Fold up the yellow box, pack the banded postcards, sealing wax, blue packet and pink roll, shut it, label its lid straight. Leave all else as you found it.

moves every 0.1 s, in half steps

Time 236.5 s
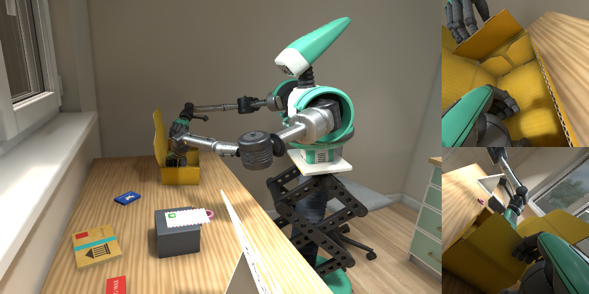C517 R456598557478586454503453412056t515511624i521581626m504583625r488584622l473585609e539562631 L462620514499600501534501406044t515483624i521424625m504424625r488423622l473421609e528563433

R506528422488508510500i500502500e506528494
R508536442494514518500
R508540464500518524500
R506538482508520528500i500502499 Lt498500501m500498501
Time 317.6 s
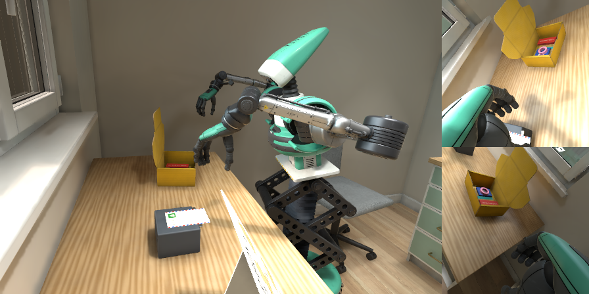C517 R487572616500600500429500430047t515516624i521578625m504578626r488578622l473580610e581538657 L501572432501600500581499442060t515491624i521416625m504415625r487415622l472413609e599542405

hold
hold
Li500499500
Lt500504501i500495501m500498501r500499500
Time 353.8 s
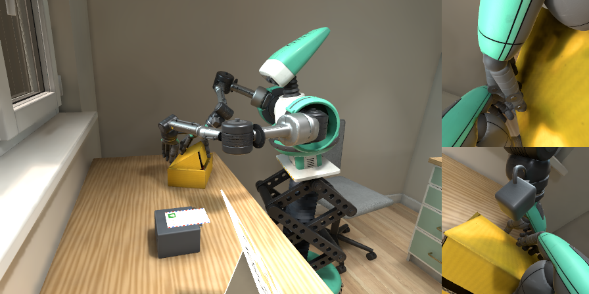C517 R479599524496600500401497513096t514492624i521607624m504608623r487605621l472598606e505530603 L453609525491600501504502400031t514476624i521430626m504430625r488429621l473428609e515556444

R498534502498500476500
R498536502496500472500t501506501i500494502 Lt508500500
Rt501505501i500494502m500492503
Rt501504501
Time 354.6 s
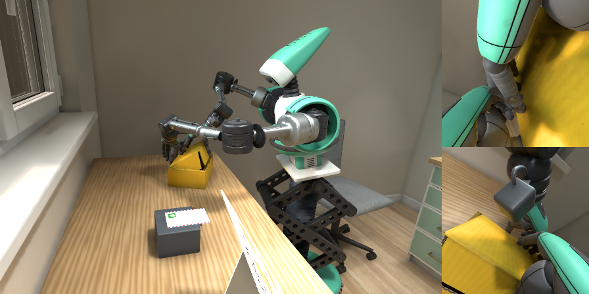C517 R479599523499600499401499512096t514484622i521610622m503611623r487607620l472598606e505530604 L453609525491600501503502400031t515476624i521430626m504430625r488429621l473428609e515556444

Rt501515504i500490503m501488502
R502536502t501515504 Lt508500500
R508536503500502476500
R514536501
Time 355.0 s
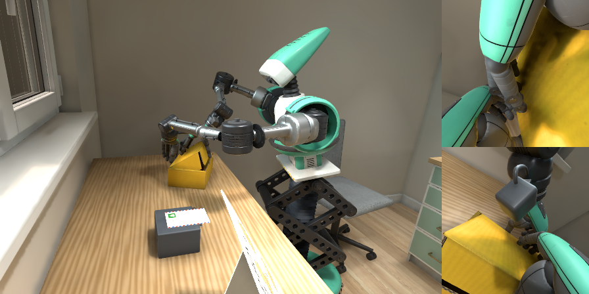C517 R480599523500600500401500513096t514490624i521610622m504611622r487607620l472598606e505530604 L453609525491600501503502400031t516476624i521430626m504430625r488429621l473428609e515556444

R516536501
R518536501
R518534501i500489504m500487504 Lt505500501
R518534501r500493502 Lt504500501
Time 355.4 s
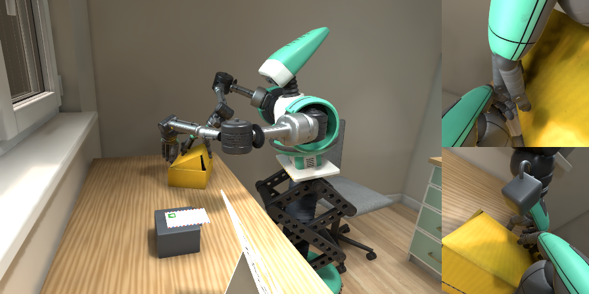C517 R481600523500600500401500513096t515492624i521612622m504614622r487609620l472598606e505530603 L453609525491600501504501400032t518477624i521430626m504430625r488429621l473428609e515556444

R516532501r500494502
R514534501498500478500 Lt503499500
R514534501496500476500t500507502 Lt502498500
Rt500508502i500487505m500484504
Lt501498499
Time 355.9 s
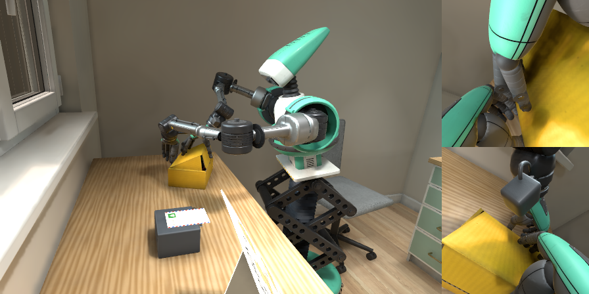C517 R482600523502600499401502513096t515493625i521613621m504616621r487610619l472598606e505531604 L453609525491600501504501400032t517477625i521430626m504430625r488429621l473428609e515556444

Rt501512502i500484506m500482504
Rt501515502i500483506m500481504 Lt501498499
R510532503498500480500t501515502
R508518503499498486500t500516502i500482506m500481504
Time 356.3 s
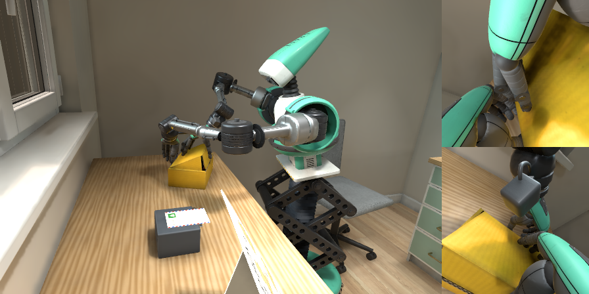C517 R482600523501600499401501513096t515497625i521613621m504615621r487610619l472598606e505531604 L453609525491600501504501400031t516476624i521430626m504430625r488429621l473428609e515556444

R504500504501496492500t500516502i500482506m500481504r500491503 Lt501499500
R500484504500498494500
R496478504498500496500t500512502e505490508
R492488503499500492500t499508501e503496508
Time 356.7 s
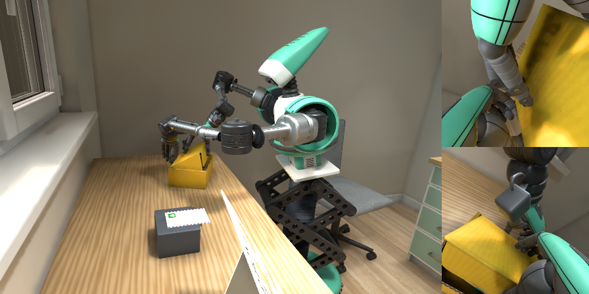C517 R481596523499600500401499511082t516504627i521601626m504600625r487602622l472598606e506529604 L453609525491600501504501400030t516475624i521430626m504430625r488429621l473428609e515556444

R488500503499500490500t499500500i500497501m500496501e499502508 Lt500500501
R486508503t499498499m500500501e500506506 Lt499501501
R488510503t499498500i500501500r500501500
R492514503500500498500t499500500
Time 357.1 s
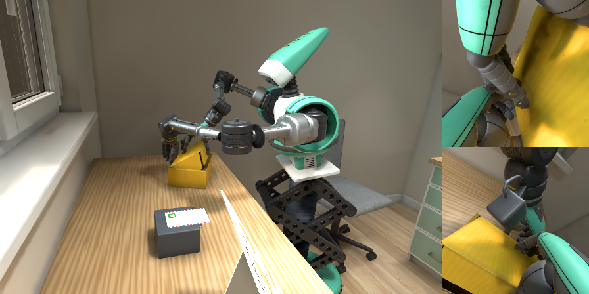C517 R479596524502600500401502511092t514494625i521601626m504601625r487602622l472598606e506529605 L453609525491600501504501400031t514476625i521430626m504430625r488429621l473428609e515556444

R498516502500500504500t501501501i500501500
R502518500500500506500t502507501m500499500 Lt502500500
R504520500502500506500t502510502 Lt503500499
R502520500502502506500t502513503i500499500
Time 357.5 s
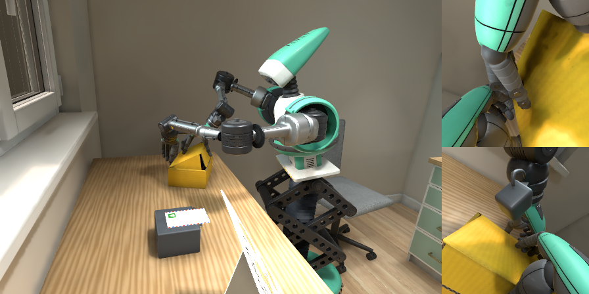C517 R480598524496600500401496510096t515489623i521604625m504604625r487602622l472598606e506529605 L453609525491600501504501400030t513475624i521430626m504430625r488429621l473428609e515556444

R502520500502502506500 Lt505501500
R500520500502502506500
R500520502502500504500
Lt506502500
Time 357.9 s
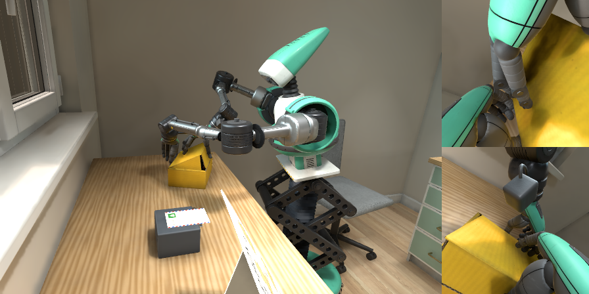C517 R481599524491600500401491511096t516491623i521604624m504605625r487603622l472598606e505529603 L453609525491600501504501400030t513475624i521430626m504430625r488429621l473428609e515556444

Rt500510503i500495502m500494501
Lt507502500
hold
R500516502 Lt507503501
